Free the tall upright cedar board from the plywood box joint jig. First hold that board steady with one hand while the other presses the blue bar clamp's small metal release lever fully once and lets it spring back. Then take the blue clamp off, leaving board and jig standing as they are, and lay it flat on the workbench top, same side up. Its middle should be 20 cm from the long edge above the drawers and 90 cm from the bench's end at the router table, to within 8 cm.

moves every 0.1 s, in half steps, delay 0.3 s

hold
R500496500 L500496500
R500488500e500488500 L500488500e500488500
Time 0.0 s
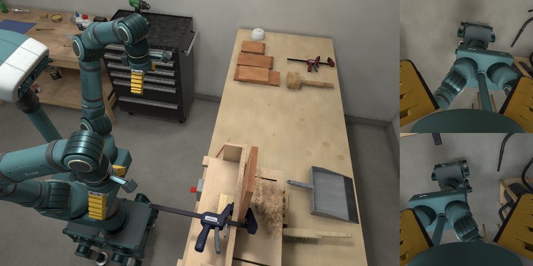C551 R439661328500600500479500402087e362647331 L450651427500600500479500402087e393646471

R500482500e500478500 L500482500e499478501
R500486500e499482499 L500486500e499482501
hold
L500500500
hold
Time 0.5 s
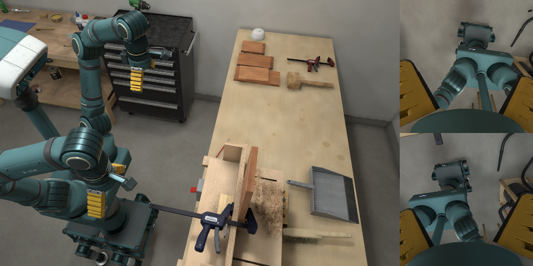C551 R439658328500600500479500402087e362645331 L450648427500600500479500402087e393644471

R500498500
hold
hold
hold
R513508498500508497496 L514504491494504495500
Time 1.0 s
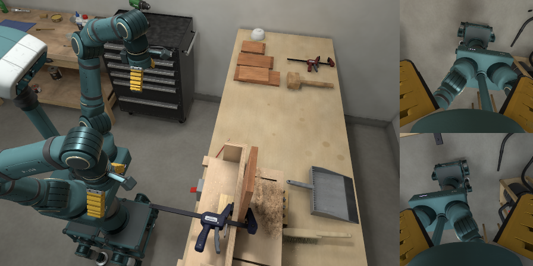C551 R439658328500600500479500402087e362644331 L450648427500600500479500402087e393643471

R525514496498516496500 L528506482487510491500
R541522494498524493500 L544510473481514485500
R552526494497532489500 L557514466477518481500
R555530491495534487500 L560516463475520480500
R555530491497536486500 L558516461474522478500
R556530493498536487500 L560514463472522477500
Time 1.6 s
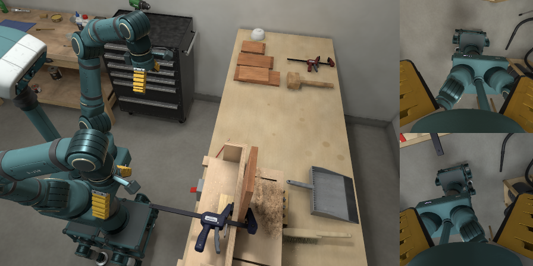C551 R443660328502600499471500404085e365644331 L454649425505600494474495404087e393643471

R556530493497536489500 L562516463472522477500
R556530493495534487500 L561516461474520478500
R558530491497536486500 L561516461471520478500
R556528490497536486500 L561514461471522478500
R556526490495536487500 L560514463472522477500
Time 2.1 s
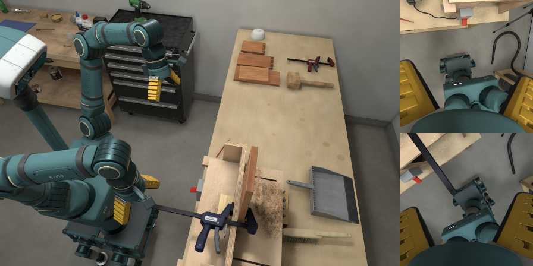C551 R459668325512599494440502420083e372645331 L471654414520592467452480415087e396643470

R558526491497536489500 L560514463472520477500
R558526488498534487500 L560514463474520478500
R558526485497536486500 L561516461472522477500
R558522485495536487500 L561516461471522478500
R558522485495536487500 L561516461471520478500
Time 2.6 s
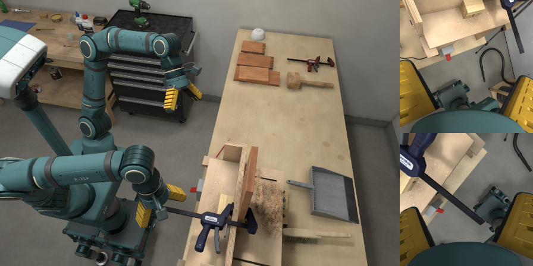C551 R474676323519597485417508444083e382647331 L487658404527576441432472432087e401644469

R558522485497534486500 L560514463474520478500
R556520484498534487500 L560514463474520478500
R557520483497534489500 L558514461471520478500
R557520483495534487500 L561516461471522478500
R553520484497532489500 L561516464474522478500
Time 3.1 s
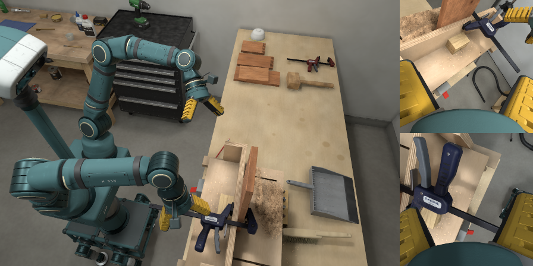C551 R490682319524594475405517474083e395650333 L503662393526554420416473454087e413648466

R539514487497524492500 L560516463474520478500
R524508492497516494500 L558514461472520480500
R511502497 L558514461472522480500
L558516459474522478500
R500502500500500500500 L556516449475520480500
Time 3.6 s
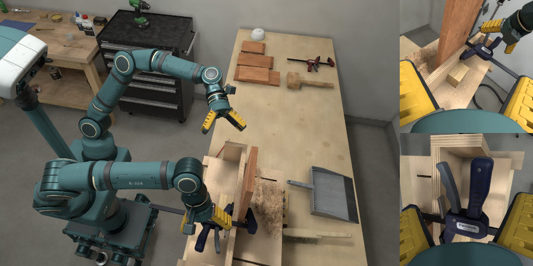C551 R503687315524591466403525499083e408657337 L517665384518531407405481475087e433658462

R499500499 L548512438477516484500
L530508427483510489500
L515506426490506493500
L504500435
L501498452
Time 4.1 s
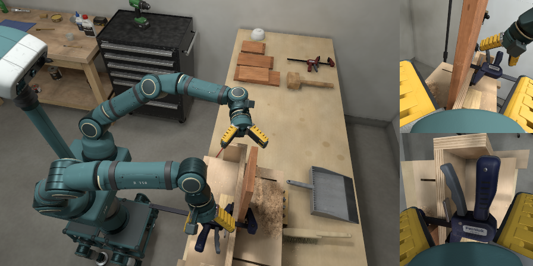C551 R505688314524590464404527504083e410658338 L532669372503506400400496497087e454680450

L501498473
hold
L500500500
hold
hold
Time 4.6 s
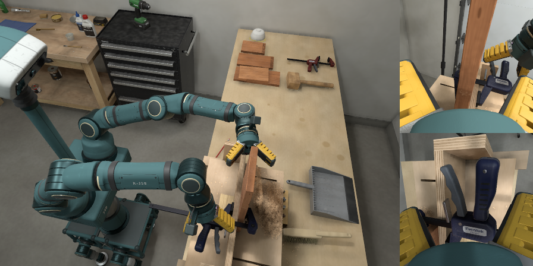C551 R505687314524590464404527504083e410658338 L535670357499500400400500501087e459690434

R504516493 L498500496500500500460
R508530486 L497498492500500500460
R508536483 L497498492500500500460
R505532486501500499500
R503528491 L499500499500500500460
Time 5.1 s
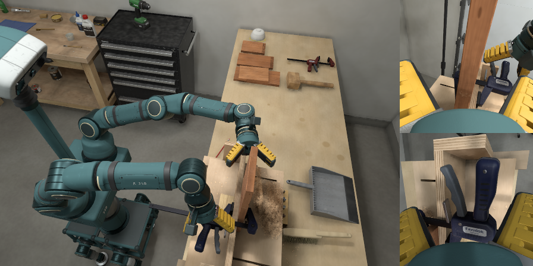C551 R505688314524590464404527504083e410658337 L535670356500500400400500500087e459690435

R501524493 L500500500500500500464
R500514494 L500500500
hold
R500500500
hold
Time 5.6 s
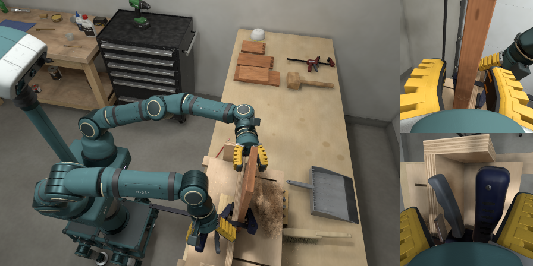C551 R506697311524590464404527504083e410659336 L535670355500500400400500500041e459690434

hold
L503500500500500500495
hold
hold
R500500500500500500471
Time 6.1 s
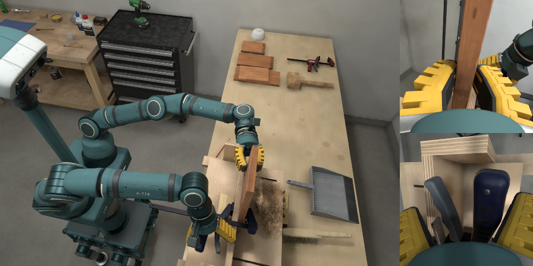C551 R506697310524590464404527504083e410659335 L535670355499500400400500501018e459690434

hold
hold
hold
hold
hold
hold
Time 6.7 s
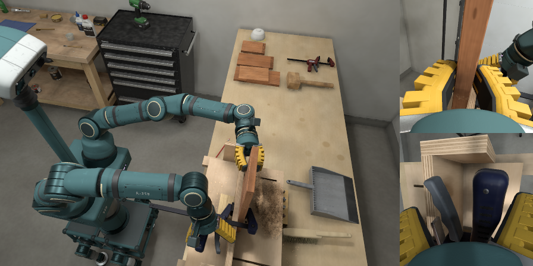C551 R506697310524590464404528504081e410659335 L535670355499500400400500501018e459690434

R499504501 L500500500
R496502502
hold
hold
hold
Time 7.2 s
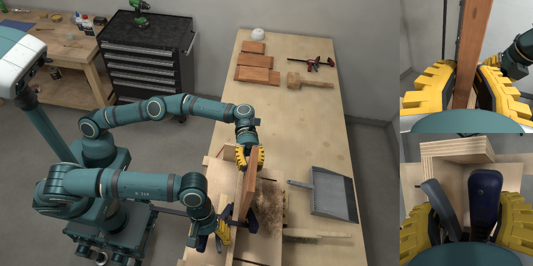C551 R506697310525590465404528505061e410658335 L535670355499500400400500501018e459690434

R500502503499498501516
hold
hold
hold
hold
hold
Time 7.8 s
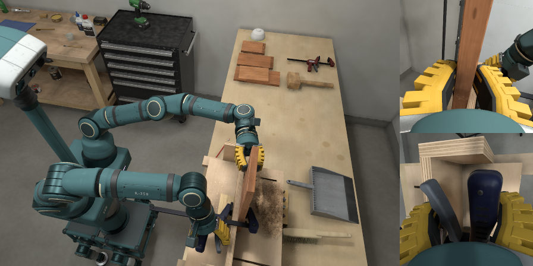C551 R505697310525590464404528505061e409658335 L535670355499500400400500501018e459690434

R496492499
R487476502
R477462504
R473456505
R479462505
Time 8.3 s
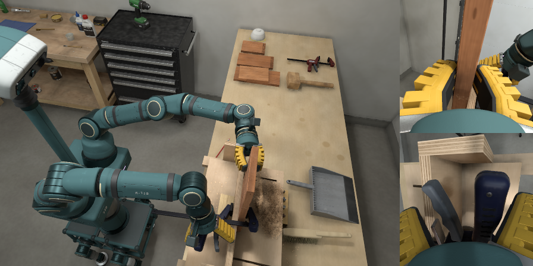C551 R505697310524590464404528504083e409658335 L535670355499500400400500501018e459690434

R489480503
hold
R501502499
hold
R493494499 L501500499500500500540
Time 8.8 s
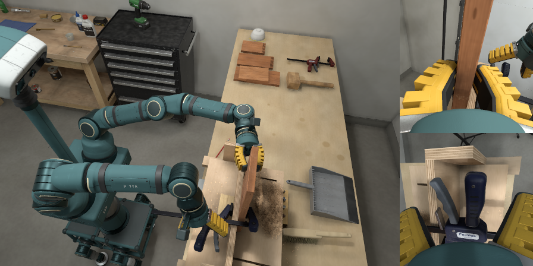C551 R500688312525590464404528504084e404655336 L535670355499500400400500501018e459690434

R476480499
R458466499 L500502500
R441456499
R426456500
R415462500
